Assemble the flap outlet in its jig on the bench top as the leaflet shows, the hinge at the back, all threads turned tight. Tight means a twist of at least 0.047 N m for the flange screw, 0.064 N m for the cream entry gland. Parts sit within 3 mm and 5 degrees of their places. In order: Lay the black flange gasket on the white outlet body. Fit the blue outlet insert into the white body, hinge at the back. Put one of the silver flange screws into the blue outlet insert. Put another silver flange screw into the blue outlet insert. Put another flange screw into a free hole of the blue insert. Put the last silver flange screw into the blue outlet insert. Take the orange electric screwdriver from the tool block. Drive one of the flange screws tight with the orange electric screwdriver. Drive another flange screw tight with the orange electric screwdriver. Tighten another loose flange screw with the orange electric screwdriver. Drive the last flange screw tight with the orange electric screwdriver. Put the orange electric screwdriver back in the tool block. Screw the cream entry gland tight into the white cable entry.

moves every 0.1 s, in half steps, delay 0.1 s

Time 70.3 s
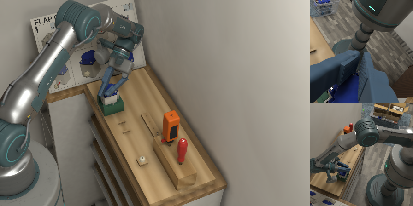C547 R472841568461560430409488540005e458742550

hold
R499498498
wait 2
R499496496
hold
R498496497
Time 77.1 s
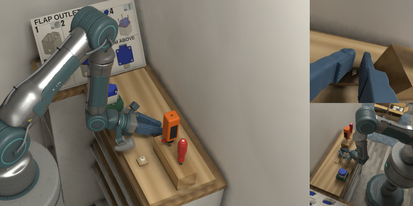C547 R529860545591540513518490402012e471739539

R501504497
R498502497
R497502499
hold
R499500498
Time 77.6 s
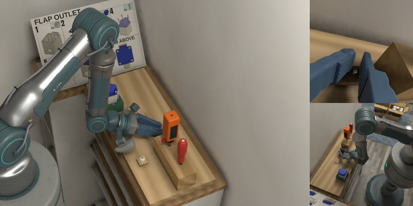C547 R529861546591540513518490402012e471741540

hold
R499498498
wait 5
R499498498499498498500
R500496500499498498488
hold
hold
hold
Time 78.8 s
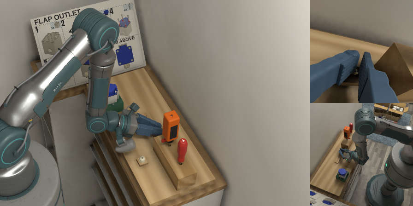C547 R529861546591539513519489402005e471741540

hold
hold
R498480497
R493462497500502500500
R476452499502508499500
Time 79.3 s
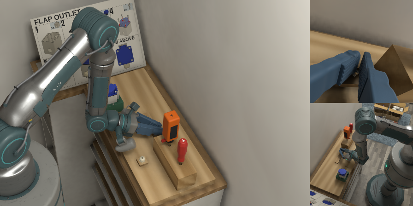C547 R529859546591539513519489402004e471740540

R456452502502516496500
R432446509507528493500
R414440511513538491500
R403434516524550489500
R399438518534558490500
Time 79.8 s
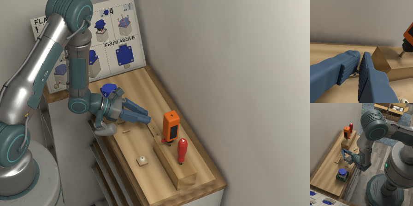C547 R513845548594535496497496400004e453729546

R409450519541562493500
R424462519544564498500
R437472517544564502500
R443478518545562504500
R449482517545562506500
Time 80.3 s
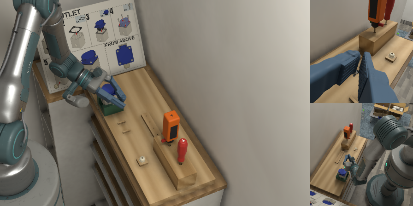C547 R492835553582541460446531422004e431720548

R452484517544562509500
R456488517542562513500
R459490517541564516500
R461492516540566517500
R462492518536566519500
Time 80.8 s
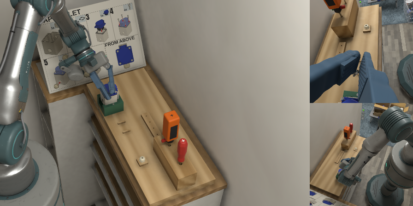C547 R480832559548566443413544478004e431713542

R462494518535566520500
R465494520533566521500
R467494519530566523500
R470496520528568525500
R472498523525570527500
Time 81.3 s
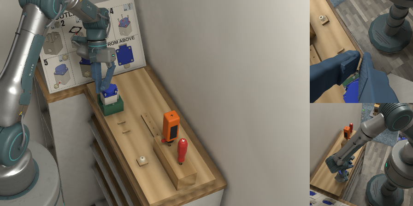C547 R471831565502587450413525541004e439709535

R475498524523568528500
R478500524521568529500
R479500526518570531500
R483502528515570533500
R488504529512570533500
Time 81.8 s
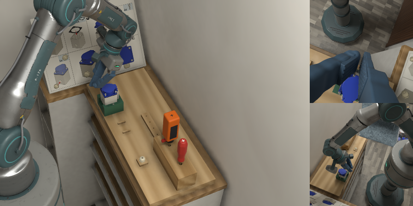C547 R464831572457588480451496587004e450709529

R491506530510568534500
R495508532510568534500
R500512533508566533500
R504514531505564533500
R506516527503556529500
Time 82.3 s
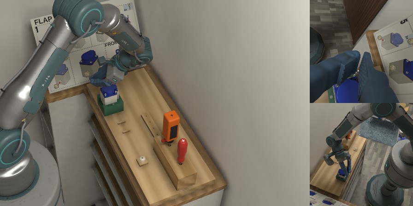C547 R463833581433571520511483598004e462714525

R507518522501544523500
R504526514500528514500
R502530506502514506500
R500520500
hold
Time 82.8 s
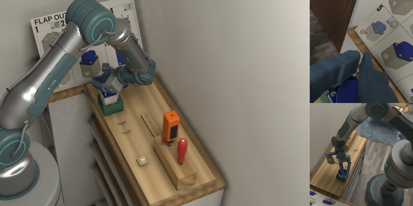C547 R464840586431561540540486590004e470720525

R501498497500500500500
hold
hold
hold
R502496499
R504496499
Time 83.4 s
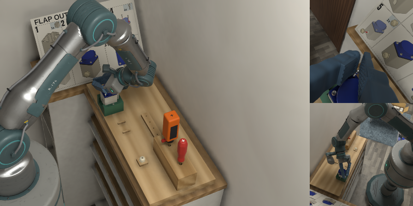C547 R465840586431561540540486590004e471721525

hold
hold
R499498498
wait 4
R499498496
R499500496
